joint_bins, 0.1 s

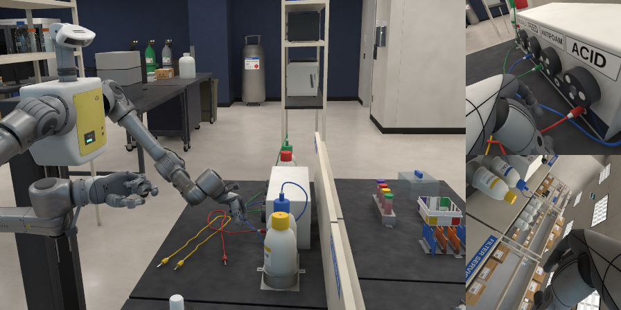R joints -28 60 18 114 -16 14 -6, 520 -549 409, 95 -32 -2, 32 94 10, 19, tips 16 26 122, 17 75 123, 7 47 80, -11 44 71. L joints 38 7 -55 77 -3 -107 144, 655 58 81, 37 -10 -93, -14 -99 5, 19, tips 16 -26 122, 17 -75 123, 7 -47 80, -11 -43 72. Torso joints 827. Base. Camera 865 -1472 772, -15 95 -27, 99 15 -3

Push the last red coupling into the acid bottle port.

128 128 128 128 128 128 128 45 128 128 128 128 128 128 128 128 128 128 128 128 127 132 127 139 133 131 113 47 128 128 128 128 128 128 128 128 128 128 128 128 128 128 128 128
